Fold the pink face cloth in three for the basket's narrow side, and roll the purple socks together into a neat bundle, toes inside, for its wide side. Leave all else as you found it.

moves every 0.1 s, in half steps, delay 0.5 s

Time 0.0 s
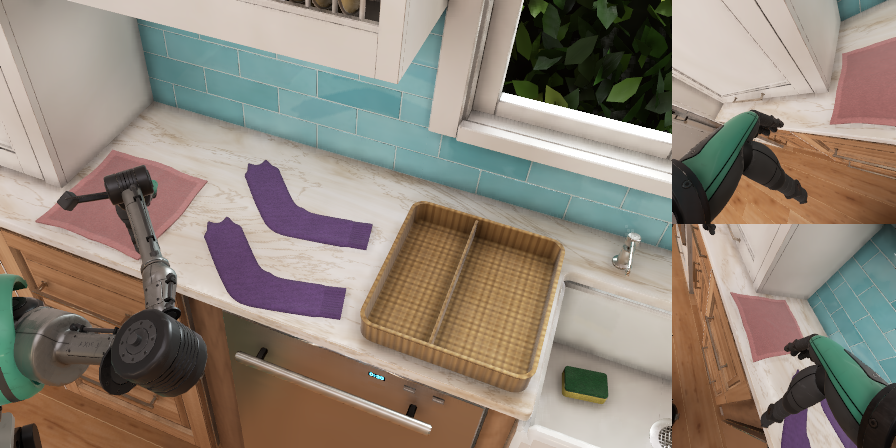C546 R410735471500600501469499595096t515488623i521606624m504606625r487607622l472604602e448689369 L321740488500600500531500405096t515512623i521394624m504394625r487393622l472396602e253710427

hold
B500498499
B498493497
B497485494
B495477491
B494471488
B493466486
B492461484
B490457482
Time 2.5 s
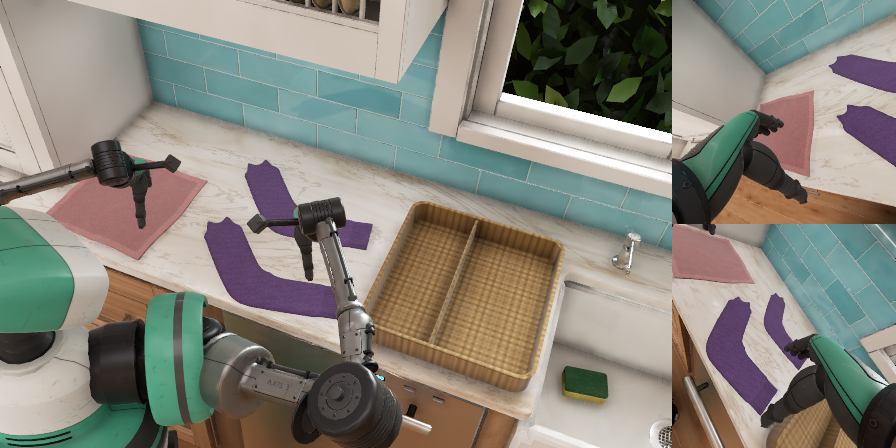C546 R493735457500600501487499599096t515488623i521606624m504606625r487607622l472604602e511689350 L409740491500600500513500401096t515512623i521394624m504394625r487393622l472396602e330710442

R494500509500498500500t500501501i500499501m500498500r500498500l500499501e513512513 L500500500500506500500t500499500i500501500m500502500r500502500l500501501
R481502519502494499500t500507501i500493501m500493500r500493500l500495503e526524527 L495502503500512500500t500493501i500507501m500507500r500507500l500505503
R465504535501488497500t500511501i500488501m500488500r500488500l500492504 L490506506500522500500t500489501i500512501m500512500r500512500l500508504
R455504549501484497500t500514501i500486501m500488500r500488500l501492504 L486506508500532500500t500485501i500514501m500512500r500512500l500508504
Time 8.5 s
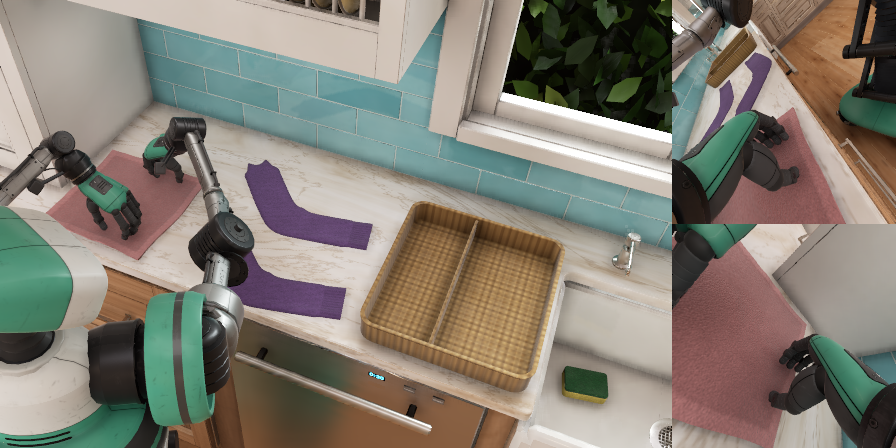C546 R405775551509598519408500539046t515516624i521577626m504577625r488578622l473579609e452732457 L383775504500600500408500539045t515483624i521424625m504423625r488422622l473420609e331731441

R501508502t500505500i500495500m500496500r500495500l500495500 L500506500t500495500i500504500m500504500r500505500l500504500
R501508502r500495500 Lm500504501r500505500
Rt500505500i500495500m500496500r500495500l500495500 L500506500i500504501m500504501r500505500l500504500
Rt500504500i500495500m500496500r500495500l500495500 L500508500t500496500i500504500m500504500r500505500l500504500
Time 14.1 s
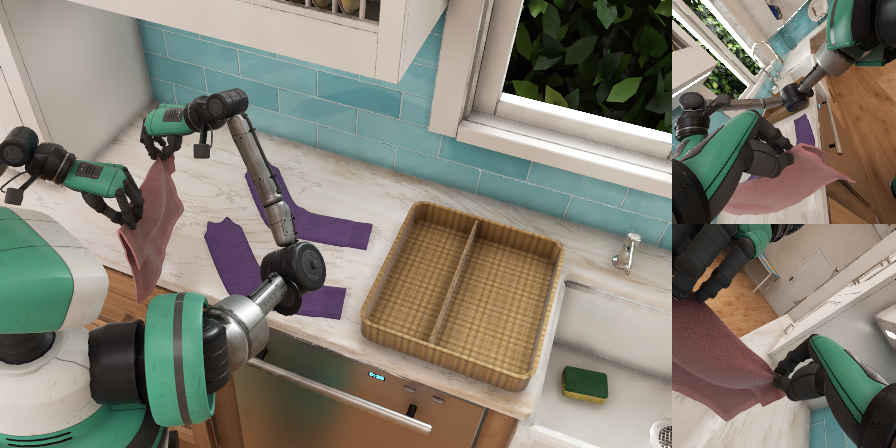C546 R416721507470593523406468506000t517539624i522554627m508552626r488547622l473549609e487740446 L412721458532595499406532506000t515462624i522448626m504449626r488453622l472451610e310729434

hold
hold
hold
hold
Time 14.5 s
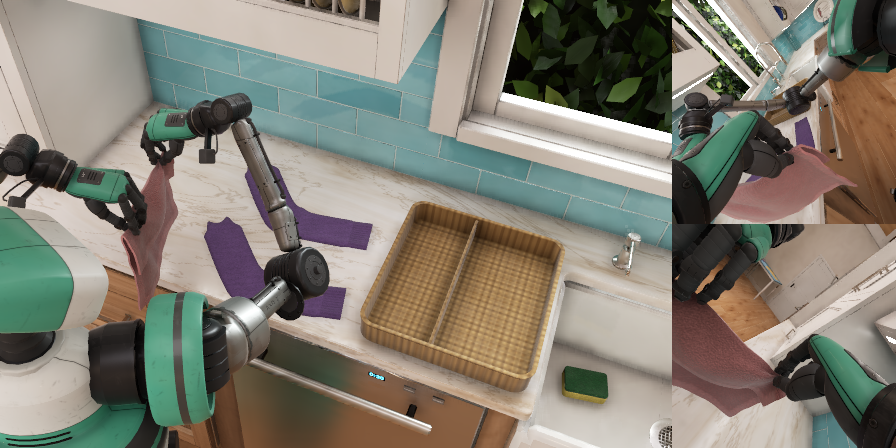C546 R417722505468592521406466504000t517539624i522554627m508552626r488547622l473549609e488741445 L414721455534594499406534504000t515462624i522448626m504449626r488453622l472451610e309729434

hold
hold
hold
hold
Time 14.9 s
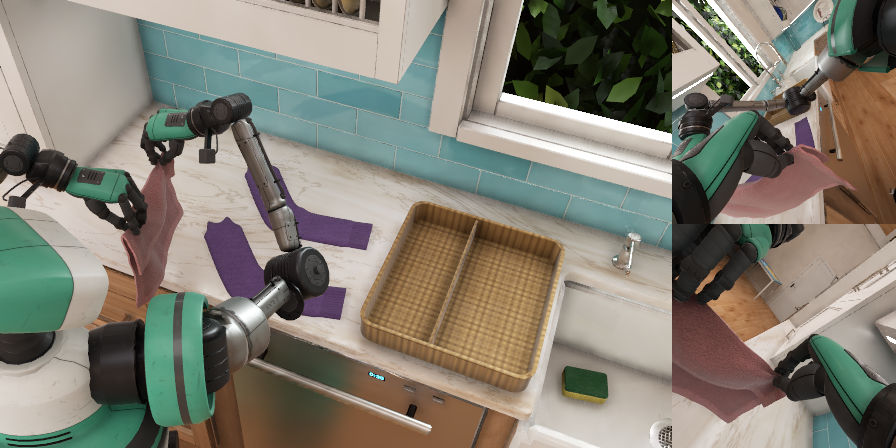C546 R417722505468592521406466504000t517539624i522554627m508552626r488547622l473549609e488741445 L414721455534594498406534504000t515462624i522448626m504449626r488453622l472451610e309729434

hold
hold
hold
hold
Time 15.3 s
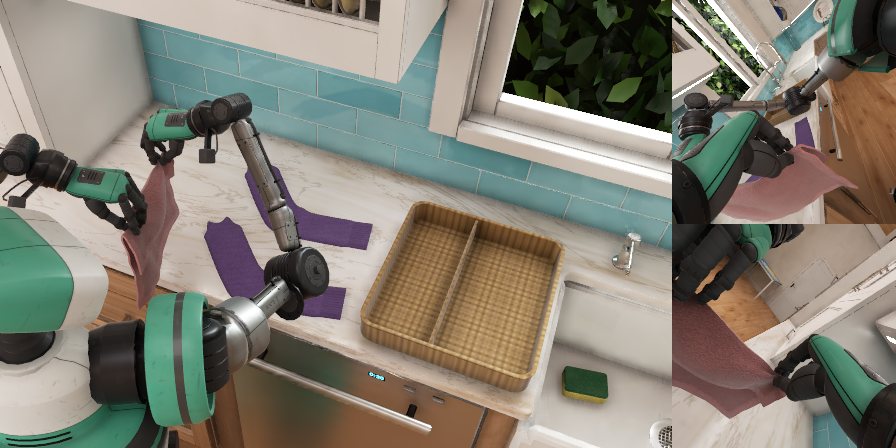C546 R417722505468592521406466504000t517539624i522554627m508552626r488547622l473549609e488741445 L414721455534594498406534504000t515462624i522448626m504449626r488453622l472451610e309729434

hold
hold
hold
hold
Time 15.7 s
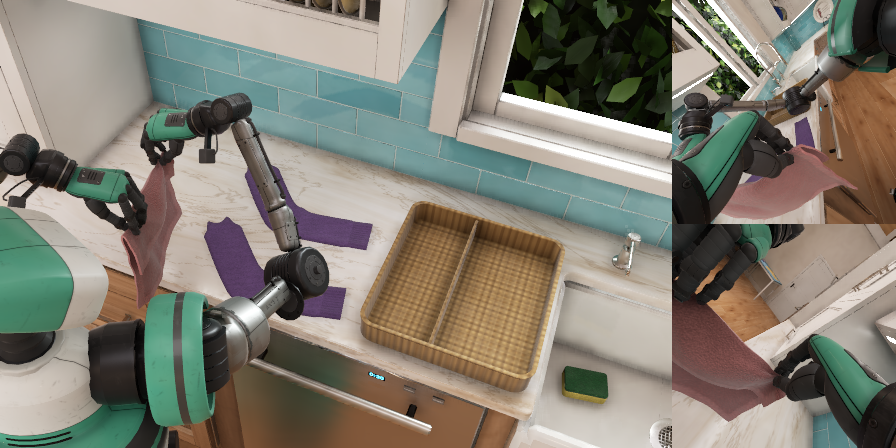C546 R417722505468592521406466504000t517539624i522554627m508552626r488547622l473549609e488741445 L414721455534594498406534504000t515462624i522448626m504449626r488453622l472451610e309729434

hold
hold
hold
hold
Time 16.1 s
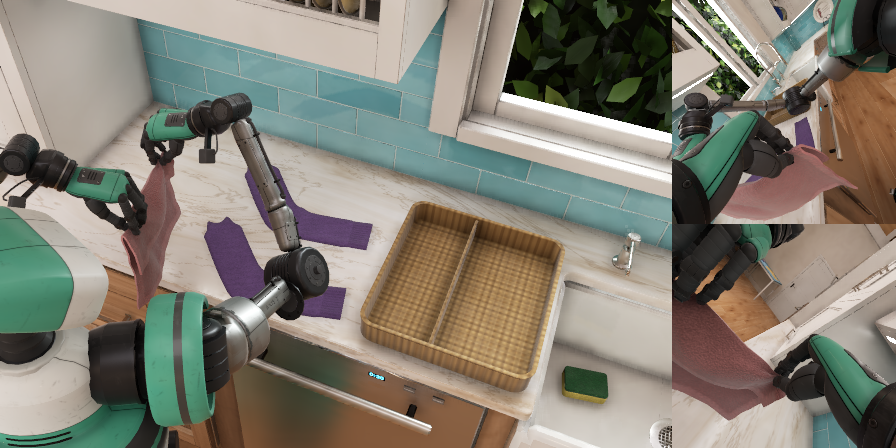C546 R417722505468592521406466504000t517539624i522554627m508552626r488547622l473549609e488741445 L414721455534594498406534504000t515462624i522448626m504449626r488453622l472451610e309729434

hold
hold
hold
hold
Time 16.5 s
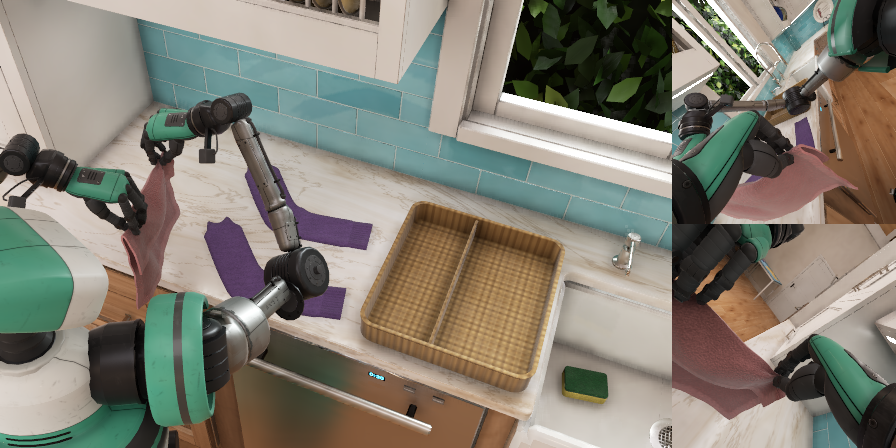C546 R417722505468592521406466504000t517539624i522554627m508552626r488547622l473549609e488741445 L414721455534594498406534504000t515462624i522448626m504449626r488453622l472451610e309729434

hold
hold
hold
hold
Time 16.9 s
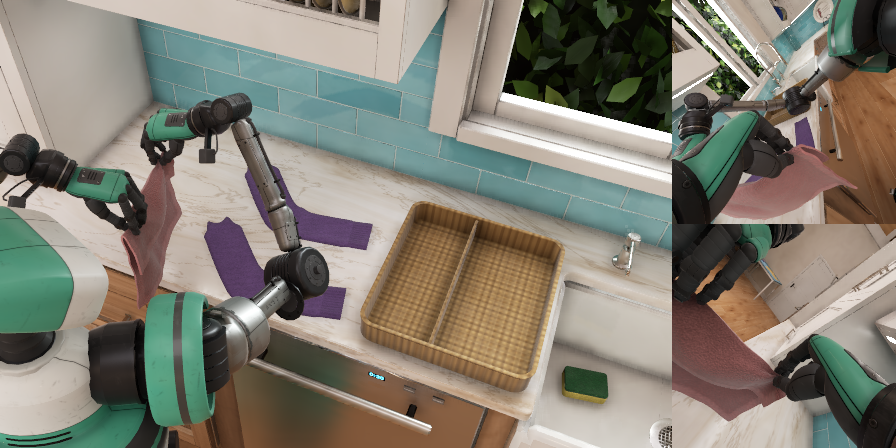C546 R417722505468592521406466504000t517539624i522554627m508552626r488547622l473549609e488741445 L414721455534594498406534504000t515462624i522448626m504449626r488453622l472451610e309729434

hold
hold
B500498499
B498493495
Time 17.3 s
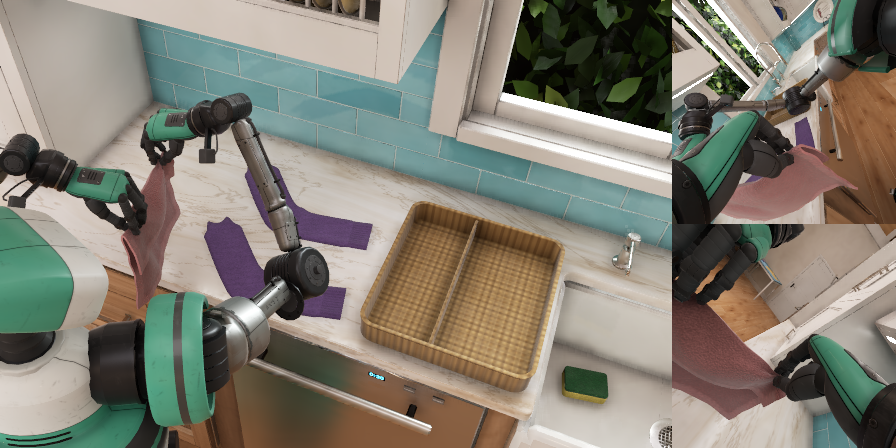C546 R417722505468592521406466504000t517539624i522554627m508552626r488547622l473549609e488741445 L414721455534594498406534504000t515462624i522448626m504449626r488453622l472451610e309729434

B496485489
B494476483
B493469479
B491463475
B490458471
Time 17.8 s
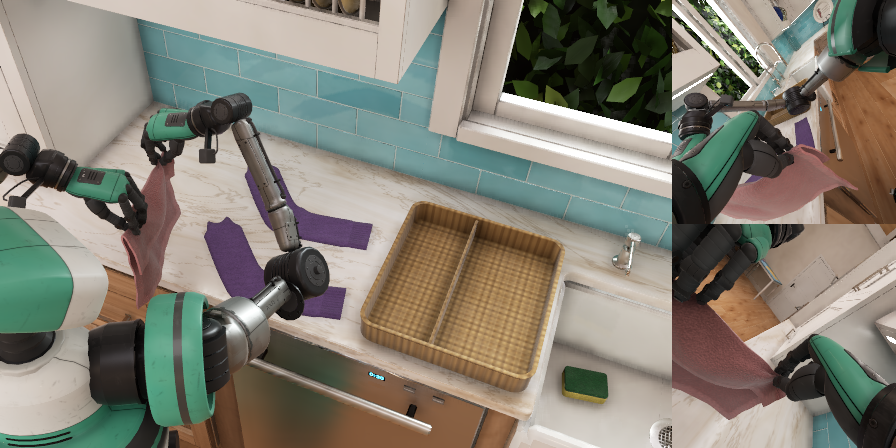C546 R417722505468592521406466504000t517539624i522554627m508552626r488547622l473549609e488741445 L414721455534594498406534504000t515462624i522448626m504449626r488453622l472451610e310729434

B489454468
B488451466
B487449465
B487448464
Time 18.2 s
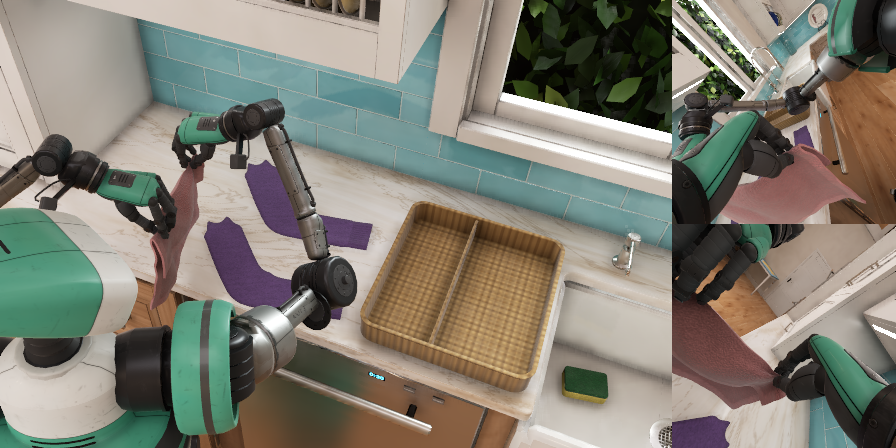C546 R436722502469592523406466509000t517539624i522554627m508552626r488547622l473549609e501741440 L431721453534594497406534509000t515462624i522448626m504449626r488453622l472451610e322729437

B487449465
B487451466
B488454468
L496498498 B490459471
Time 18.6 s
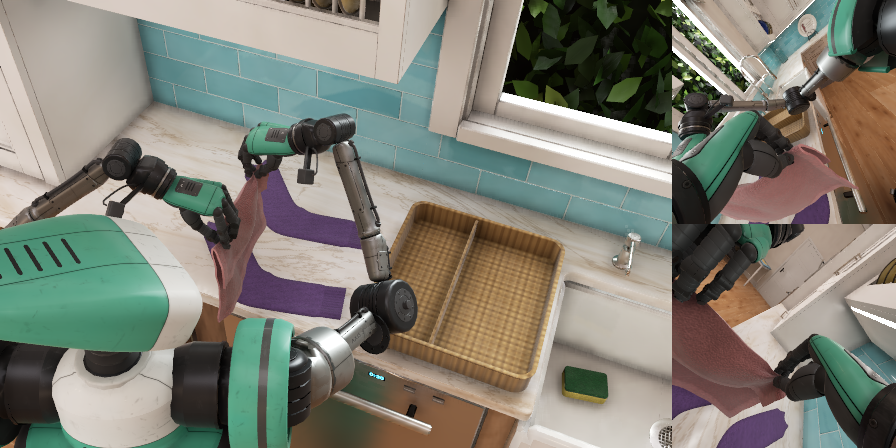C546 R470722496471592526408466518000t517539624i522554627m508552626r488547622l473549609e528741428 L460721447533594493408534518000t515462624i522448626m504449626r488453622l472451610e349729442

Ri496473486 B492464475
B493470479
B494476483
B496484489
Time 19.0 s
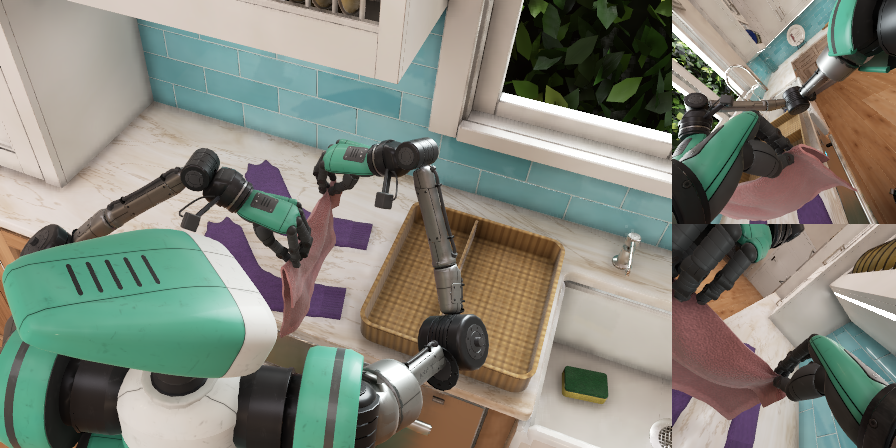C546 R506722484474592529410466528000t517539624i522554627m508552626r488547622l473549609e556741410 L491721437532594490410534528000t515462624i522448626m504449626r488453622l472451610e380729443

B498492495
hold
hold
hold
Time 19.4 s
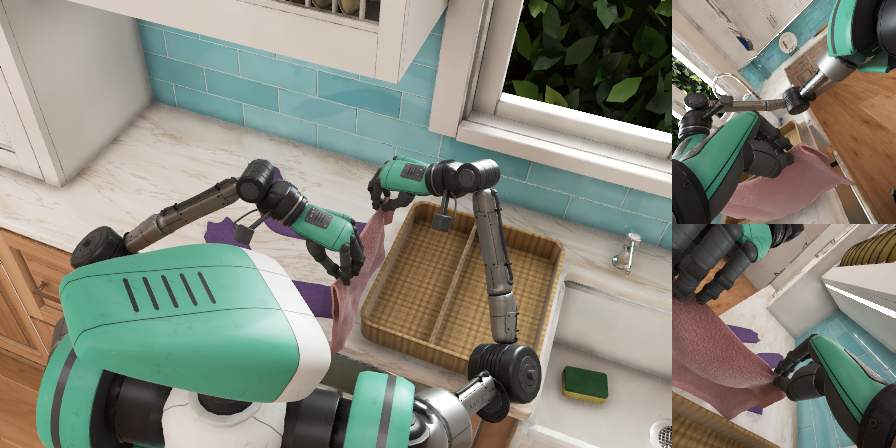C546 R530722474476592531412466534000t517539624i522554626m508552626r488547622l473549609e576741396 L511721428531594488412534534000t515462624i522448626m504449625r488453622l472451610e403729443

hold
hold
hold
hold
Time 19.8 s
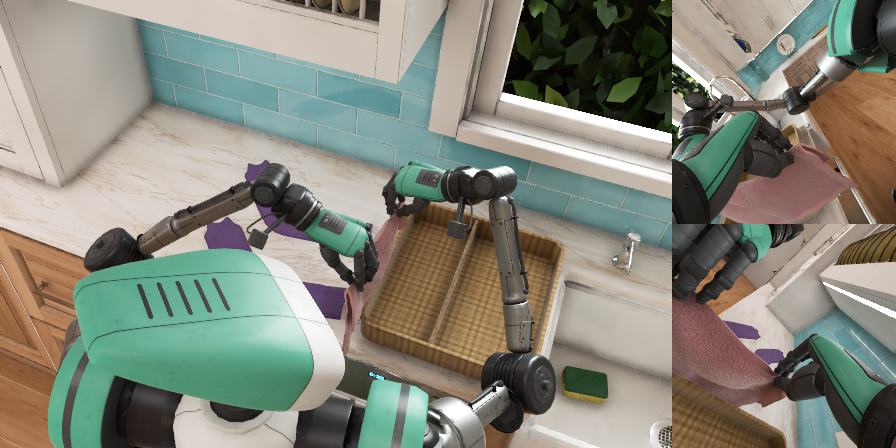C546 R534722472477592531413466535000t517539624i522554626m508552626r488547622l473549609e581741392 L515721426531594487413534536000t515462624i522448626m504449625r488453622l472451610e409729442

hold
hold
hold
hold
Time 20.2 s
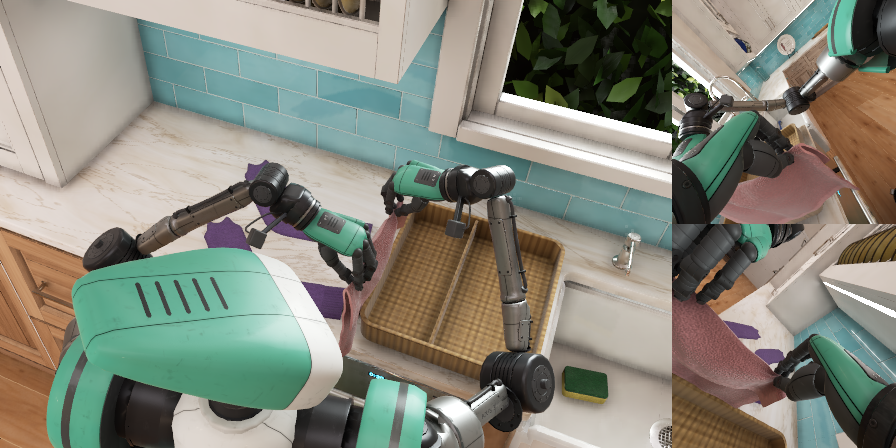C546 R534722472477592531413466535000t517539624i522554626m508552626r488547622l473549609e581741392 L515721427531594487413534536000t515462624i522448626m504449625r488453622l472451610e409729442

hold
hold
hold
hold
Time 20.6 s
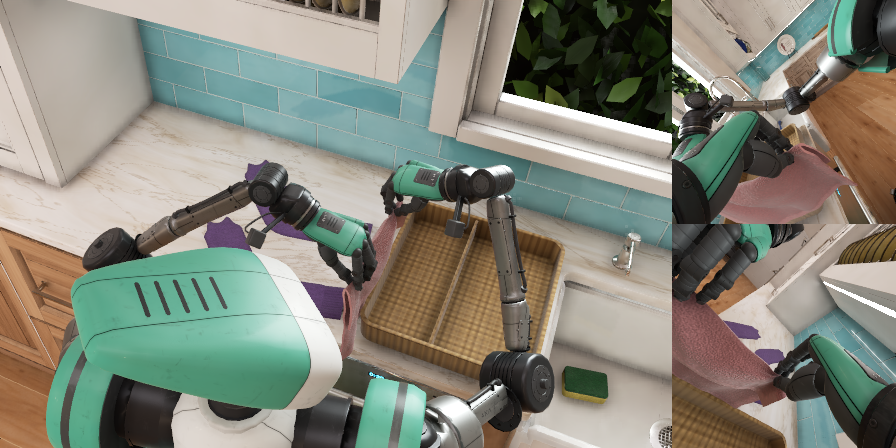C546 R534722472477592531413466535000t517539624i522554626m508552626r488547622l473549609e581741392 L515721427531594487413534536000t515462624i522448626m504449625r488453622l472451610e409729442

hold
hold
hold
hold
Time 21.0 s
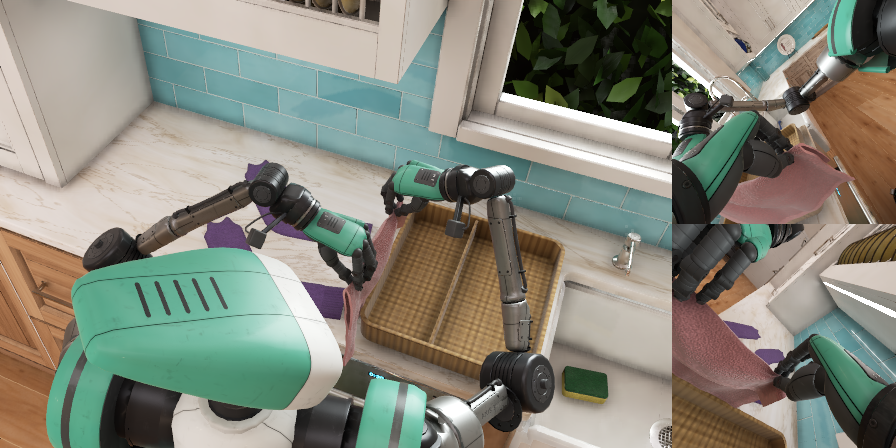C546 R534722472477592531413466535000t517539624i522554626m508552626r488547622l473549609e581741392 L515721427531594487413534536000t515462624i522448626m504449625r488453622l472451610e409729442

hold
hold
hold
R511498507 L511498507
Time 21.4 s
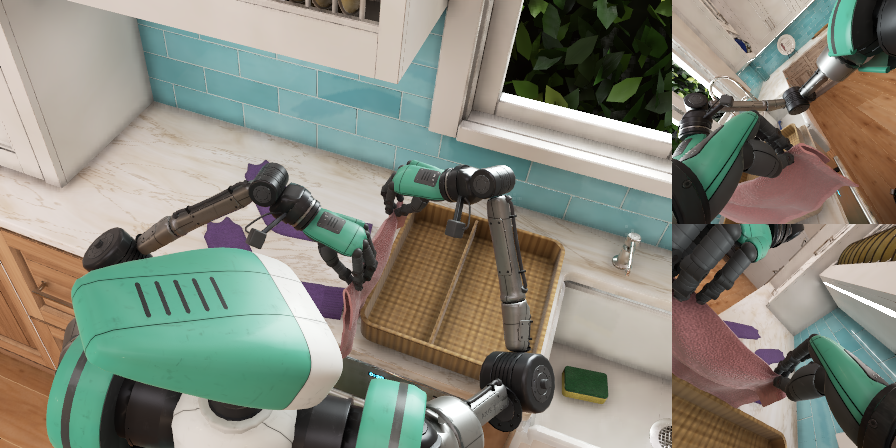C546 R534722472477592531413466535000t517539624i522554626m508552626r488547622l473549609e581741392 L515721427531594487413534536000t515462624i522448626m504449625r488453622l472451610e409729442

R525498515 L525498515
R544498527 L544498527
R561498538 L561498538
R571498543 L570498546
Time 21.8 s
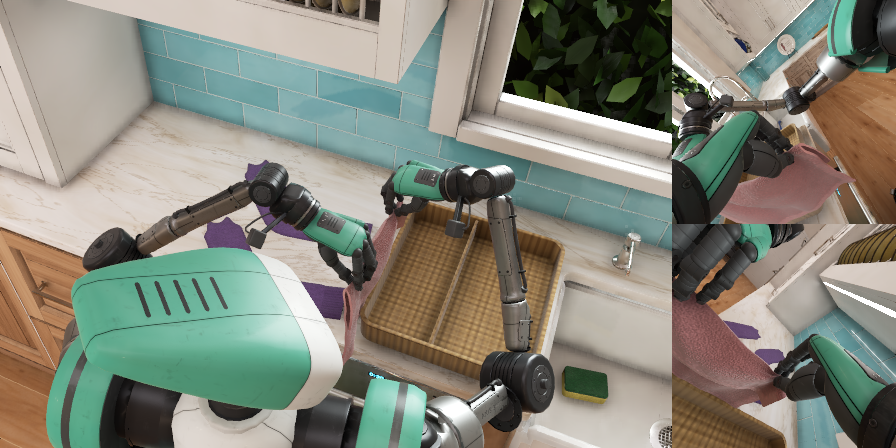C546 R534722472477592531413466535000t517539624i522554626m508552626r488547622l473549609e581741392 L515721427531594487413534536000t515462624i522448626m504449625r488453622l472451610e409729442

R575498546502502499500 L574498549
R573498547 L576498548
R573498547 L575498546
R568502543501500497500 L568504543
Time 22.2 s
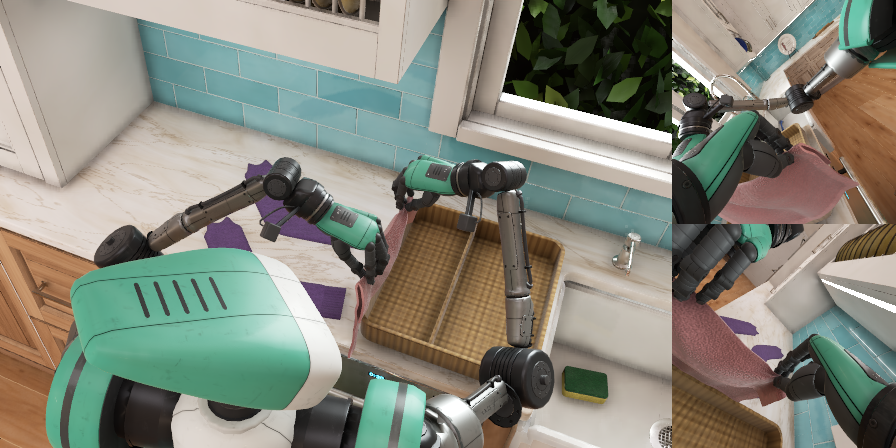C546 R541721477477592531413466535000t517539624i522554626m508552626r488547622l473549609e580739393 L522721431531594487413534536000t515462624i522448626m504449625r488453622l472451610e414728443

R561510538500502496500 L561512538504500502500
R540528527498502489500 L543528528505500509500
R521544515495500484500 L525544515507498512500e522480494
R502556511493500481500 L507556508508498514500e503484501
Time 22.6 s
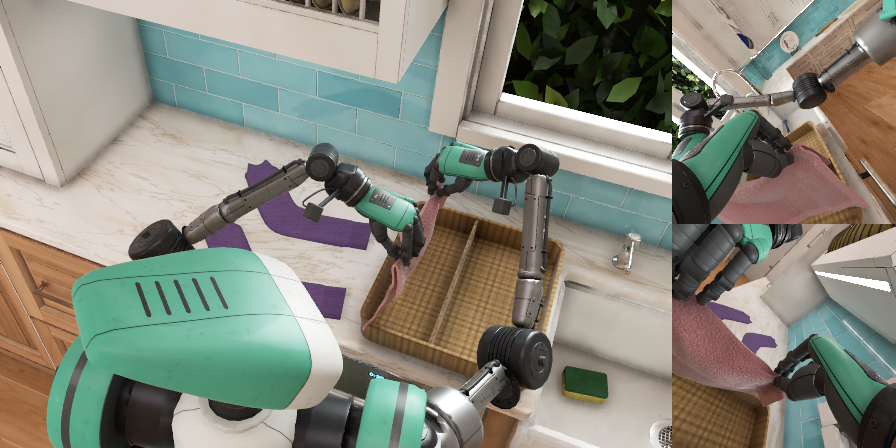C546 R557721487477592531413466536000t517539624i522554626m508552626r488547622l473549609e579732398 L538721441531594486413533536000t515462624i522448626m504449625r488453622l472451610e430724443

R488560507493502481500 L493560504508500516500e497494502
R477558509494502483500 L481558507507500515500
R468550513494500487500 L472550512506500513500
R458542516495500489500 L464542515505500511500
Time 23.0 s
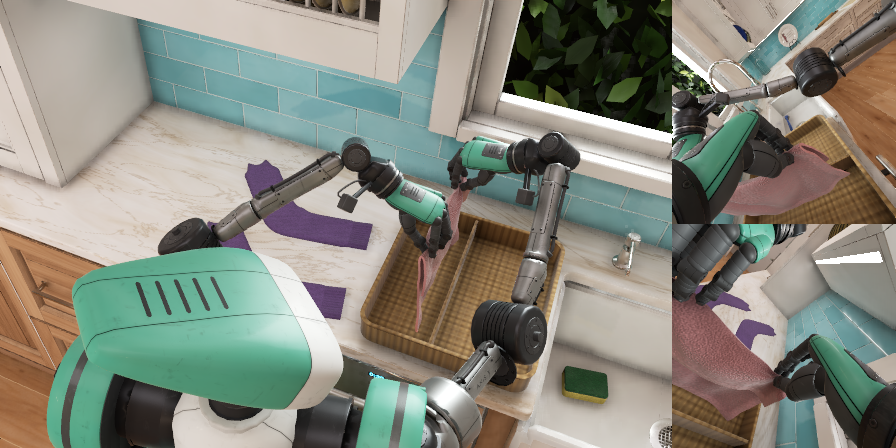C546 R568726494481594530412470536000t517539624i522553626m508552626r488547622l473549609e575722403 L549725448526596488412529537000t515462624i522448626m504449625r488453622l472451610e444720440

R455540518497500490500 L458540516505500511500
R452540517498500492500 L454538516503500510500
R455538518498500492500 L454540516503500510500
R453538519497500490500 L457540517503500510500
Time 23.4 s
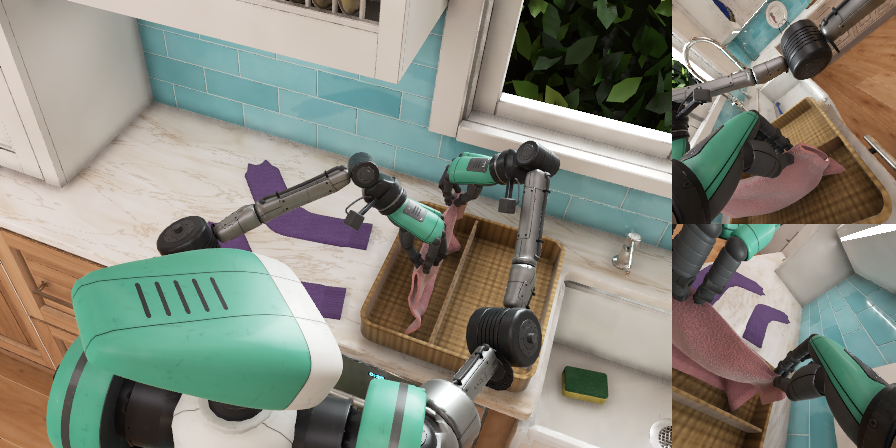C546 R567737495492596525409483538000t517538624i522553626m508552626r488547622l473549609e574726404 L548737450517598493409518537000t515462624i522448626m504449625r488453622l472451610e443719440

R455538518497500490500 L460538515503500510500
R463536513498500492500 L468536513502500508500
R477530509499500494500 L479530508504500507500e485502502
R499524498 L499524498
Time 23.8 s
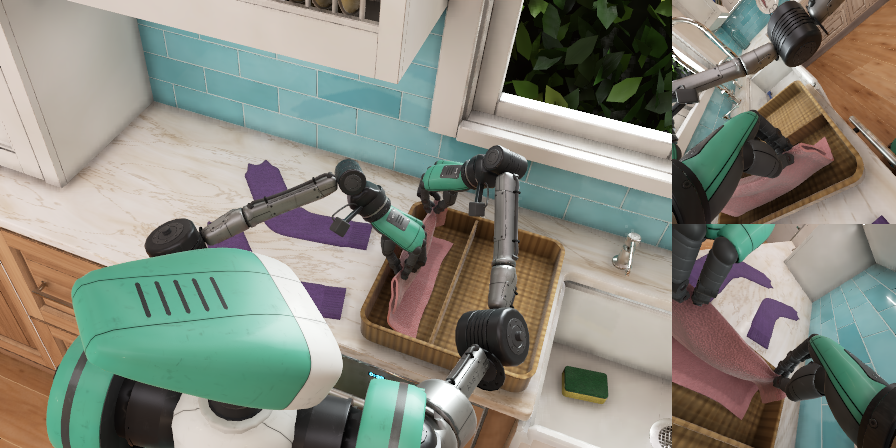C546 R556748500500598522408492538000t517538624i522553626m508552626r488547622l473549609e571730406 L537747454508600496408509538000t515462624i522448626m504449625r488453622l472451610e437722442

R520518490499500498500 L520518490502500503500
R534518486 L534518486
R539520483 L539520483
R539526483 L539526483
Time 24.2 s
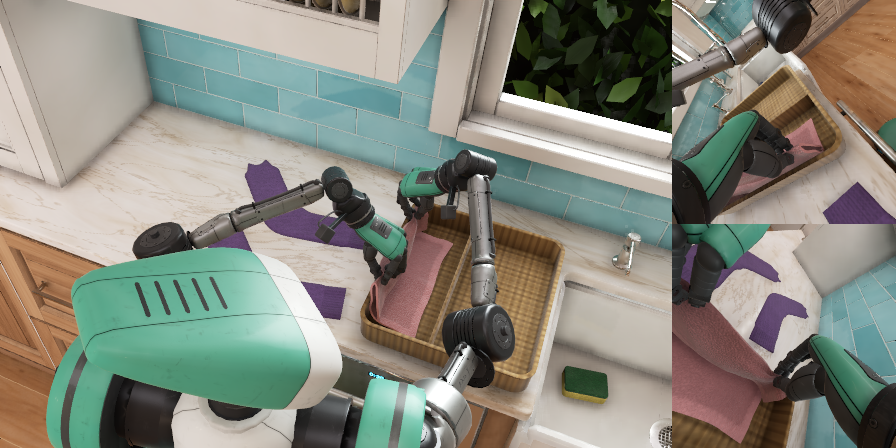C546 R548756503506598520408498538000t517538624i522553626m508552626r488547622l473549609e566732408 L529756458502600499407502538000t515462624i522448626m504449625r488453622l472451610e431726443

R539530483 L539530483
R537530484e521508480 L539532483
R537530484t504542476 L537530484t506457475i496527486
R529524487t503532484i497483492m496492495r500505500l499504500 L529524487t504468484i497518491m501506496r500496500l500496500e524500493
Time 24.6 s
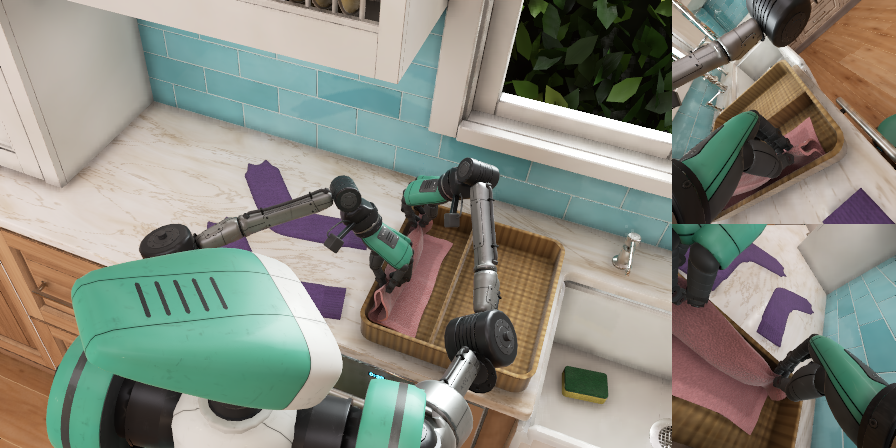C546 R553761501508598519408500538000t517538624i522553626m508552626r488547622l473549609e567734407 L534760456500600500407500538000t515462624i522448626m504449625r488453622l472451610e433726442

R520518490t500509495i499499497m496506499r499513500l499510500 L520518490t501490496i499499499m500494499r500489500l499489500e516494495
R511510495t499492499i499513500m498512499r500516500l499517500 L511508495t500507500i499491499m500487500r500486500l499481501e508492498
Rt499488500i498513499m499514500r501510499l500512500 Lt499511500i499486499m500486500l500487500e503490501
Rt499486501m499511500r500508500l500507500 Lt500513500i498488498m500488500r500491500
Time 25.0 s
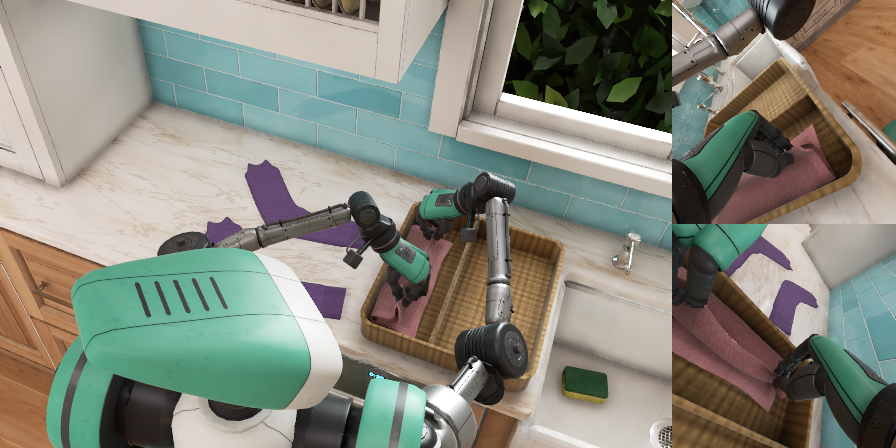C546 R561767498508598519408500538000t517538624i522553626m508552626r488547622l473549609e571737403 L542767452500600500407500538000t515462624i522448626m504449625r488453622l472451610e441728440

R500498500t499493501i499503499m499504500l501504500 Lt500507500i499493499m500496500l501497499
Rt500499501i500499500m500500501 Lt500502500i499499500
Lm500502500
Lt500499500
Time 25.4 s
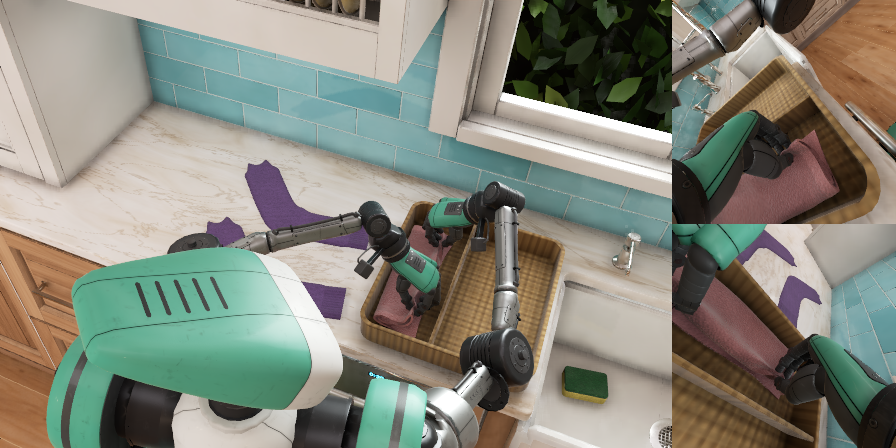C546 R565771496508598519408500538009t516537623i522561626m505559625r487560622l472561609e573738401 L547770450500600500407500538007t515463624i522442626m504440625r488441622l471437610e445728439

hold
hold
hold
L502500499
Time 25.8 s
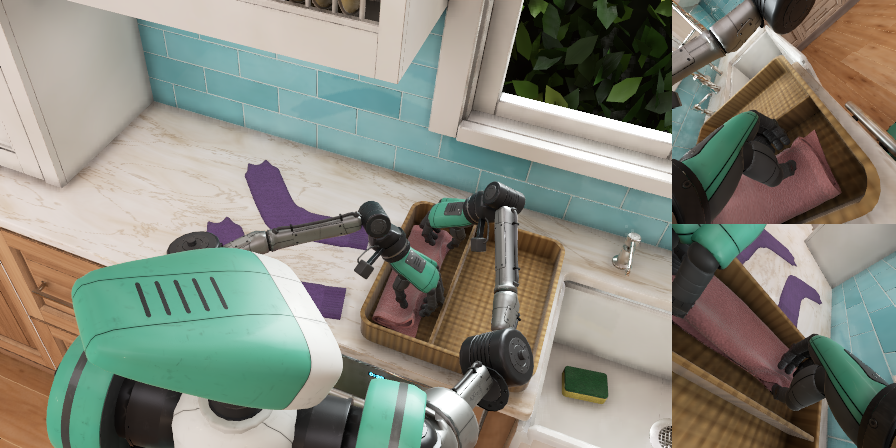C546 R565771496508598519408500538024t515527624i521566625m504566625r487565622l473567609e573739401 L546770450500600500407500538024t515473624i520433625m504434625r487435622l472432609e445727439

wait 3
R499492498 L499492498
R499482498 L499482498e498482504
R501468497 L498468501499500498500e496466505
R501454497t500499500i500502500m500502500r500502500l500502500 L498454501t500504500i501496500m500495500r500495500l500496500e499458505
R500438500t500493500i500507500m500508500r500508500l500508500 L500438500t500509500i501492500m500491500r500491500l500491500e499446503
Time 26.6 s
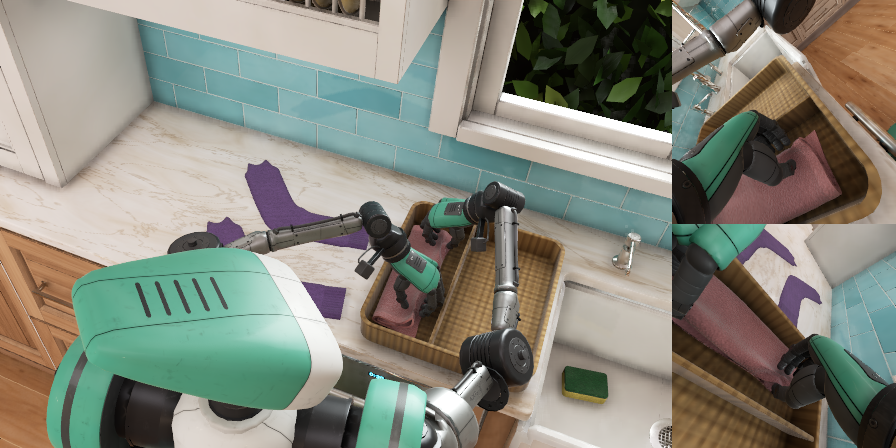C546 R565771496508598519408500538023t515528625i521565625m504565626r487565622l473567609e573739401 L547770450500600500407500538023t515472624i520434625m504435625r487434622l472432609e445727439

R499430498t500492500i500509500m500509500r500509500l500509500 L499430498500502500500e503446501
R499422498 L500422500e505446497
R499424498 L499424498e504446495
R500440500 L499438498e504458495
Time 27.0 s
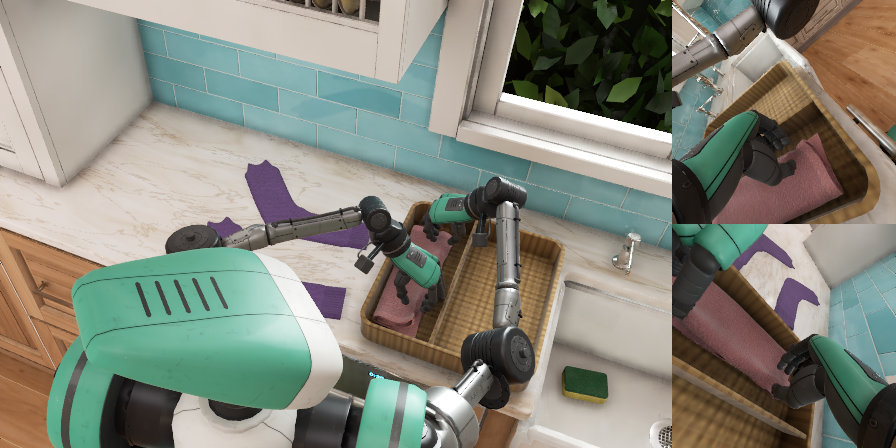C546 R565766496508598519408500538023t515528625i521565625m504565626r487566622l473567609e573737401 L546765451500600500407500538023t515472624i520434625m504434625r487434622l472432609e445723439

R500460500 L500460500e504476495
R500480500 L500480500
hold
hold
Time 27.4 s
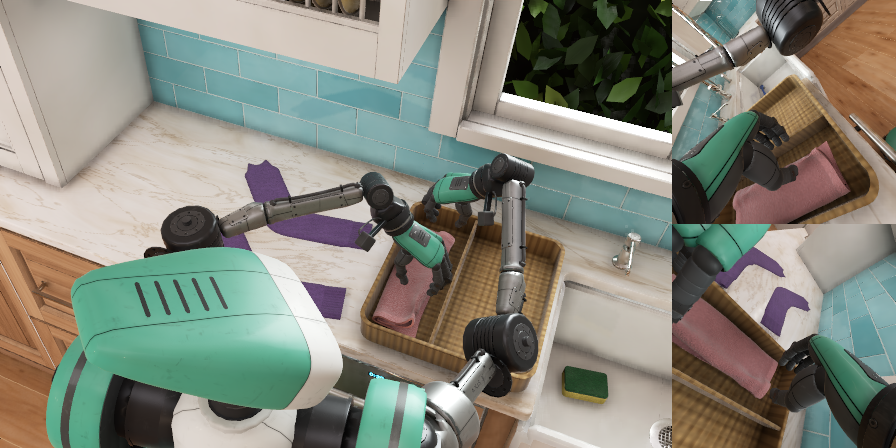C546 R565750496508598519407500538039t515520625i521574625m504574626r487574622l473576609e573730403 L546750450501600500408501539039t515481624i521426625m504426625r487426622l472423609e445712440

L500500500
B500501499
B503507495
B509519488
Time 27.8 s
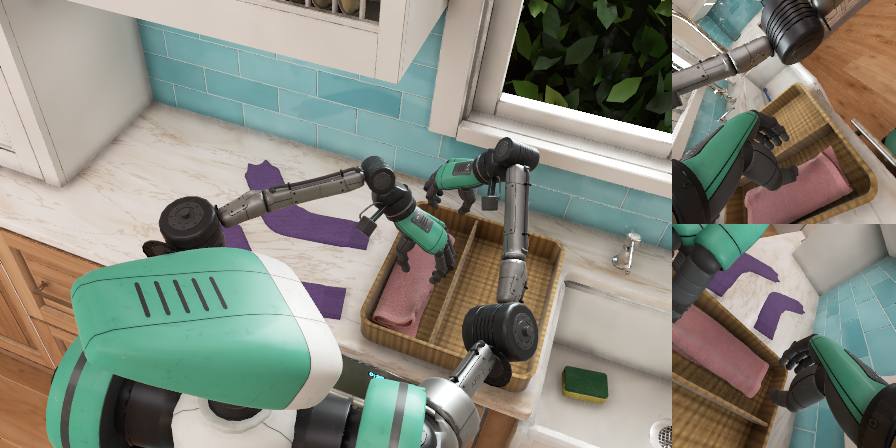C546 R565743496508598519408500538040t515520625i521575625m504575626r487575622l473577609e573725405 L546743450500600500408500539040t515481624i521426625m504426625r487425622l472423609e446706439

B516533480
B521544473
B525550469
B526552467
B525549468
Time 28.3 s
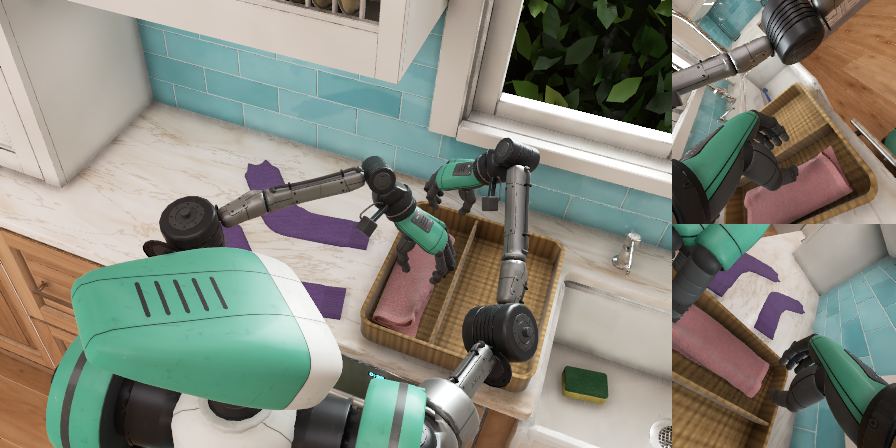C546 R565743495508598519408500539040t515520625i521575625m504575626r487575622l473577609e572725405 L547743450500600500408500539040t515481624i521426625m504426625r487425622l472423609e445706439

B521543472
B516534478
B510522486
hold
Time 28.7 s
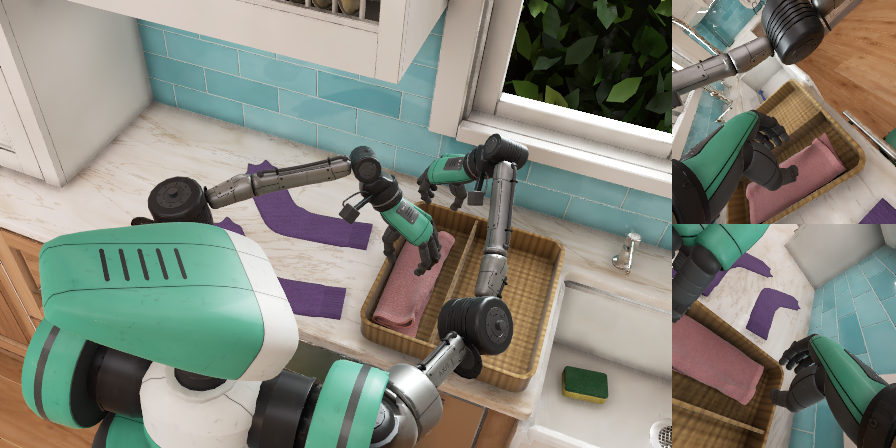C546 R560743500509598519411500545040t515520625i521575625m504575626r487575622l473577609e561725409 L538743457500600500411500546040t515481624i521426625m504426625r487425622l472423609e437706453

hold
hold
hold
hold
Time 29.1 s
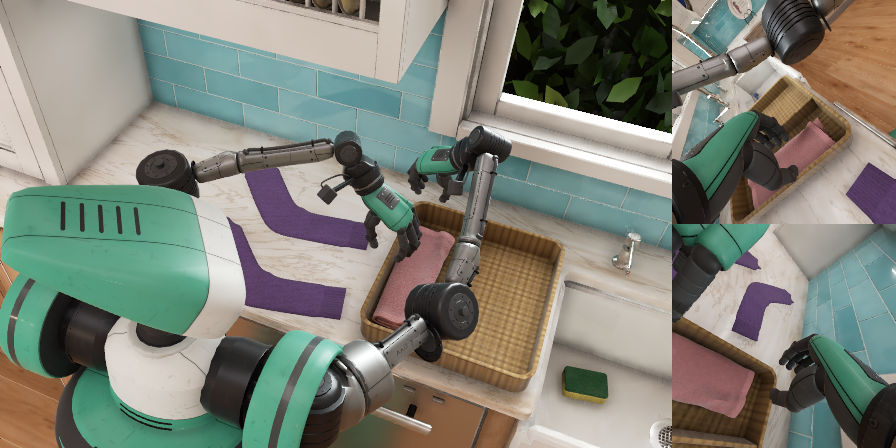C546 R556743507511598517415500553040t515520625i521575625m504575626r487575622l473577609e549725415 L530743465501600500415501553040t515481624i521426625m504426625r487425622l472423609e430706469

hold
hold
hold
hold
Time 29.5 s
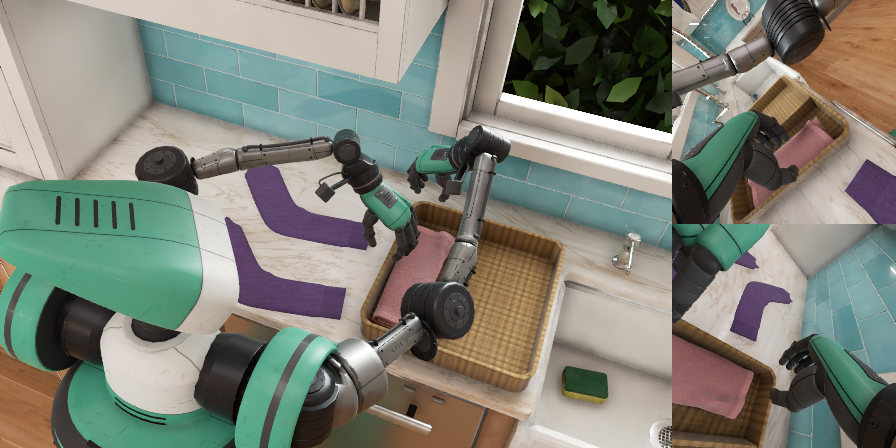C546 R557743506511598518416500554040t515520625i521575625m504575626r487575622l473577609e548725415 L531743464500600500416500554040t515481624i521426625m504426625r487425622l472423609e429706471

hold
R496500500t500497500i500502500m500502500r501502500l500502500 L494500506500494500500t500502500i500498500m500498500r500498500l500498500
R492500502500498500500 L488500514500488500500
R489502502498498501500 L481500526500478500500
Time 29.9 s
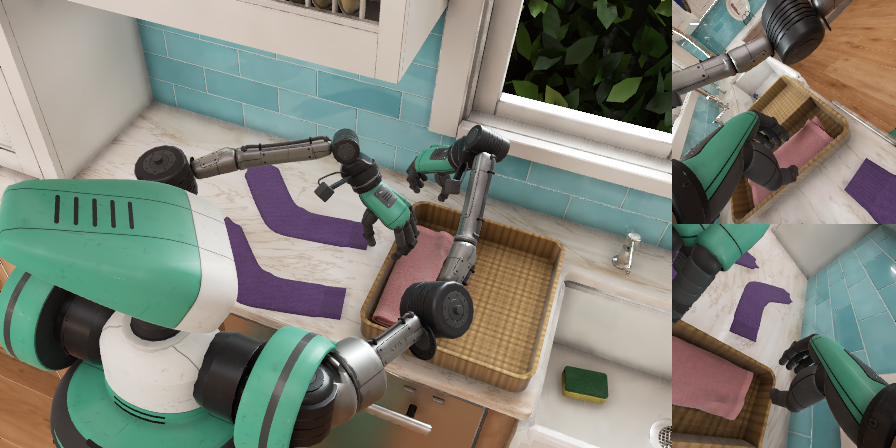C546 R556743507511598517416500553040t515520625i521575625m504575626r487575622l473577609e548725416 L530743465500600500416501554040t515481624i521426625m504426625r487425622l472423609e429706471

R484502500497496502500r500501500 L474502534500470500500
R479504501 L468502540500466500500
R480504503498496501500 L468502543502464499500
R480504503498496501500 L467502546502462499500e448482515
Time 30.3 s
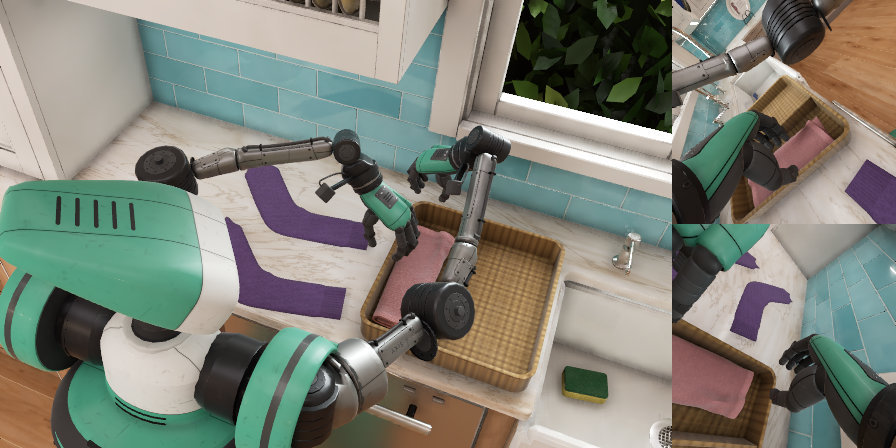C546 R556743506511598518416500554041t515519625i521575625m504575626r487575622l473577609e548725415 L530743465500600500415500553041t515481624i521426625m504425625r487425622l472422609e428706471

R479504504497496502500 L465504547500462500500e451480511
R478506502497496502500 L464504548500462500500e456478508
R478506502498494501500 L463504551500462500500e456478505
R478508502498494501500 L463506551500462500500
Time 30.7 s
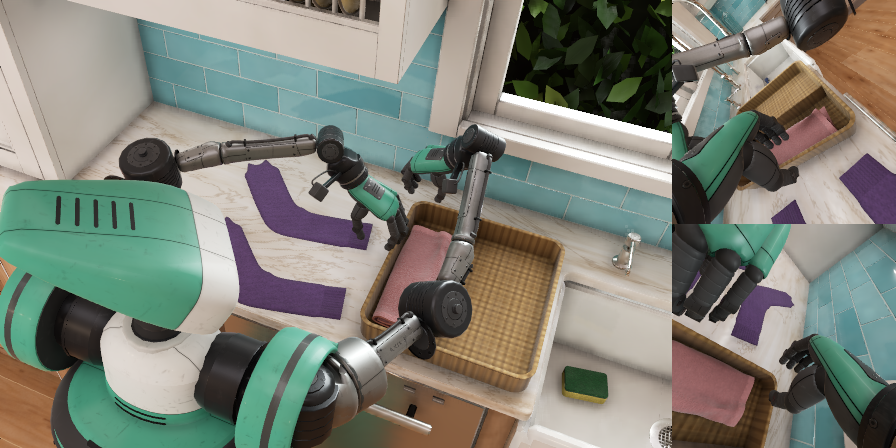C546 R554744507510598516414500552044t515517625i521576625m504577626r488577622l472578609e547726416 L526743471500600500407500537044t515483624i521424625m504424625r487424622l472421609e420704475

R476506503497496502500 L463506551500462500500
R476506503497496502500 L461504552502464499500
R476506503498496501500 L460506553502464499500
R476508503498496501500 L460506553500462500500
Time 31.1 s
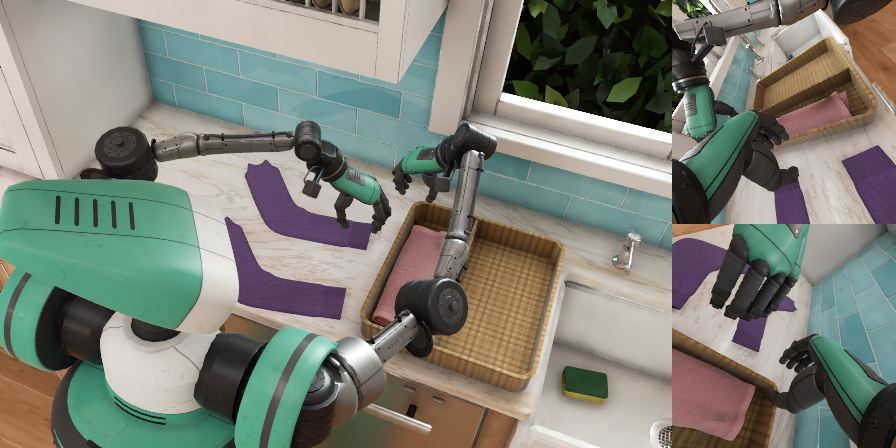C546 R549745507508599515413500549044t515517625i521576625m504577626r488577622l472578609e546726418 L517744483501600501400501506044t515483624i521424625m504424625r487424622l472421609e409700478

R476508503498496501500 L462506553500462500500e476480496
R478508502497496502500 L462508553501462502500
R477510500498496504500 L462508553501462502500
R475510501499496503500 L460510553500462500500
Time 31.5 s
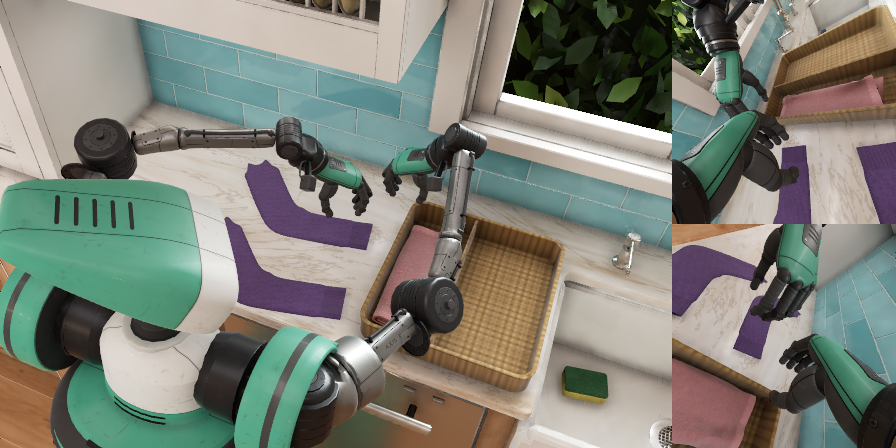C546 R544746508507599513411500546044t515517625i521576625m504577626r488577622l472578609e544727419 L510745493501600501402501481044t515483624i521424625m504424625r487424622l472421609e400697479

R476510503498494501500 L460508553502462499500
R476510503 L461510552503464501500
R476510503497496502500 L461510552500464500500e496492498
R478512502497496502500 L463510551500462500500
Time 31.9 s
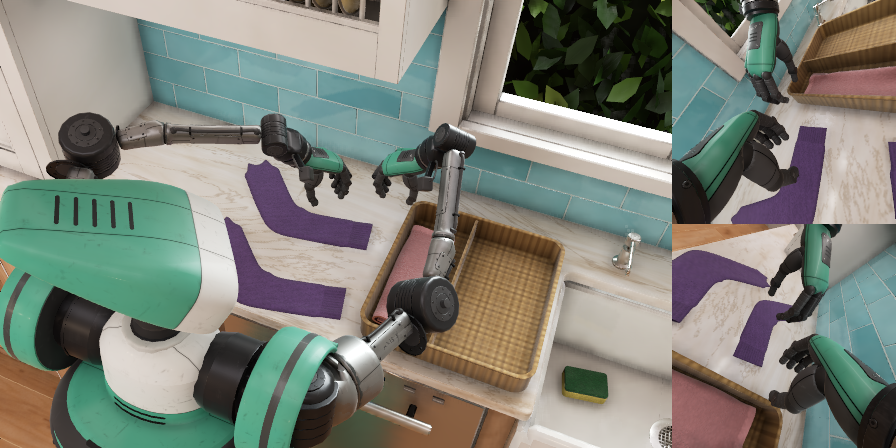C546 R538749509505599511410500543044t515517625i521576625m504577626r488577622l472578609e543728420 L501747506501600502413502451044t515483624i521424625m504424625r487424622l472421609e395693478

R479512504497496502500 L465510550501462502500
R479512504498496501500 L466512549501462502500
R478512502498494501500 L465514547500462500500
R478512502498494501500 L464516545502462499500
